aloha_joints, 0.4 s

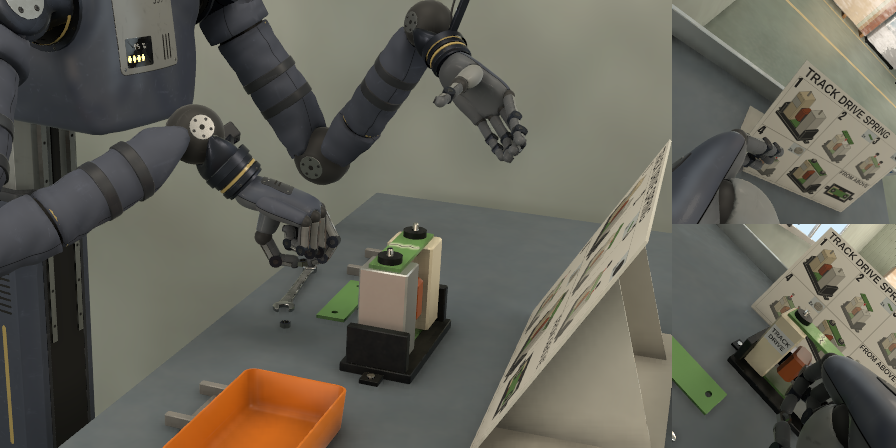R joints 23 38 -48 133 16 -76 39, 439 -87 90, 16 6 -98, 90 41 18, 2, tips 18 34 106, 19 57 108, 7 45 63, -10 42 56, -22 42 51. L joints 27 14 -2 118 40 -87 88, 577 125 265, 27 -91 -33, -81 -40 44, 96, tips 15 12 123, 21 -106 124, 4 -106 125, -13 -107 122, -28 -104 102. Torso joints 720. Base. Camera 1103 -1195 585, -46 83 -32, 87 50 3
[0.480, 0.237, -0.038, 2.052, 0.696, -1.516, 1.536, 1.00, 0.015, 0.012, 0.123, 0.021, -0.106, 0.124, 0.004, -0.106, 0.125, -0.013, -0.107, 0.122, -0.028, -0.104, 0.102, 0.409, 0.666, -0.834, 2.320, 0.283, -1.328, 0.689, 0.02, 0.018, 0.034, 0.106, 0.019, 0.057, 0.108, 0.007, 0.045, 0.063, -0.010, 0.042, 0.056, -0.022, 0.042, 0.051, 0.720, 0.000, 0.000, 0.000]

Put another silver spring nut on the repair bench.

[0.478, 0.237, -0.039, 2.053, 0.694, -1.515, 1.536, 1.00, 0.015, 0.012, 0.123, 0.021, -0.106, 0.124, 0.004, -0.106, 0.125, -0.013, -0.107, 0.122, -0.028, -0.104, 0.102, 0.306, 0.707, -0.865, 2.222, 0.264, -1.298, 0.744, 0.00, 0.018, 0.037, 0.104, 0.019, 0.053, 0.106, 0.007, 0.044, 0.063, -0.010, 0.042, 0.056, -0.021, 0.041, 0.052, 0.720, 0.000, 0.000, 0.000]
